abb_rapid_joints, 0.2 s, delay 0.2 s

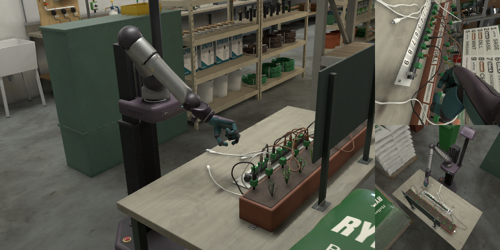R joints 61 47 50 116 -40 -9 -69, 570 -92 169, 58 -32 -75, 47 88 -1, 6, tips 18 31 106, 18 62 108, 6 43 74, -10 40 66, -21 39 59. Torso joints 736. Base. Camera 1399 -1239 845, -63 68 -38, 75 66 -6
MoveAbsJ [61.2,47.2,49.9,116.2,-39.7,-9.3,-69.2], vmax, fine, tool0;
g_MoveTo 6.3;
Set_thumb [17.6,31.4,106.4];
Set_index [18.1,62.4,107.6];
Set_middle [6.3,43.0,73.8];
Set_ring [-9.6,40.4,66.2];
Set_little [-21.3,39.0,59.3];
Set_torso [736.2];
Set_base [0.0,0.0,0.0];

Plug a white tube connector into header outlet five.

MoveAbsJ [68.7,52.7,58.9,113.1,-35.7,11.7,-63.3], vmax, fine, tool0;
Set_thumb [17.6,31.2,106.4];
Set_index [18.0,62.0,107.9];
Set_middle [6.1,43.3,74.0];
Set_ring [-9.7,40.6,66.3];
Set_little [-21.1,39.0,59.9];
Set_base [0.1,0.2,0.0];
